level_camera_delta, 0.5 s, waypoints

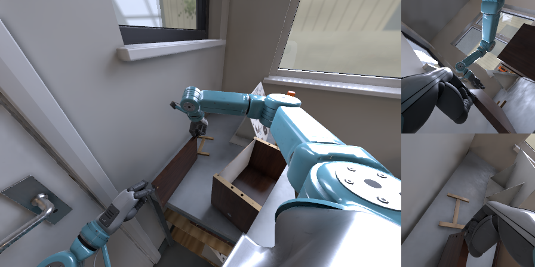R -22 395 495, -23 96 -15, 64 27 72, 0, tips 21 44 80, 17 48 125, 6 44 74. L -156 395 232, 40 51 76, -36 85 -38, 0, tips 21 -44 80, 17 -47 124, 6 -44 74. Base. Head -44 37. Camera 1308, 0 59 80, 100 0 0

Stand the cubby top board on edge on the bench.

R495502495498497501500t500500500i508470483m500500500 L502503502500499500500t500499501i496474503m500500500 B500500500 E501500
